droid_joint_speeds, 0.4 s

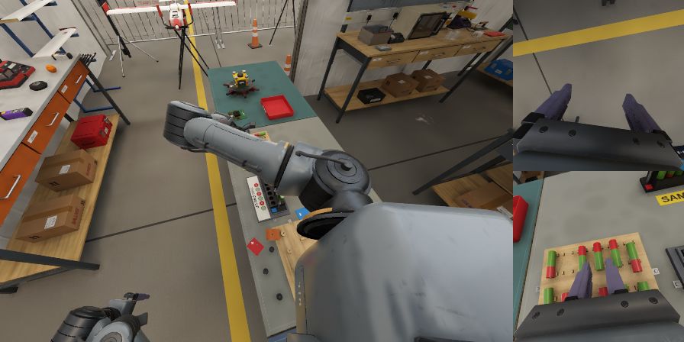R joints 95 19 129 86 16 41 129, 207 -697 56, -66 -25 -71, -35 94 0, 27. L joints 28 -8 -29 79 22 -108 8, 534 30 20, 0 0 -100, 0 100 0, 94. Torso joints 444. Base. Head -85 55. Camera 166 -72 717, 5 -57 -82, -100 -8 0

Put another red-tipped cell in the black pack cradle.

[-0.14, 0.10, 0.09, -0.12, -0.01, -0.04, 0.02, 0.71, 0.00, 0.00, 0.00, 0.00, 0.00, 0.00, 0.00, 0.00, 0.000, 0.000, 0.000, 0.000, 0.00, 0.00]
